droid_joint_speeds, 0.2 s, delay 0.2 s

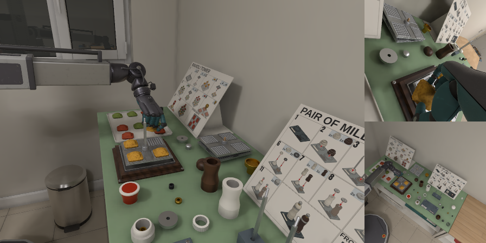R joints -26 86 205 -36 -81 72, 730 225 72, -10 -7 -99, 72 -69 -2, 19, tips 17 20 107, 17 76 105, 7 32 70, -8 28 64, -17 31 57. Torso joints 688. Base. Camera 791 -561 452, 6 92 -40, 100 -5 4

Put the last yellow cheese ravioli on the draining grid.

[0.10, 0.02, 0.062, 0.07, -0.41, 0.72, 0.95, 0.000, 0.000, 0.000, 0.000, 0.000, 0.000, 0.000, 0.000, 0.000, 0.000, 0.000, 0.000, 0.000, 0.000, 0.000, 0.000, 0.000, 0.000, 0.00]
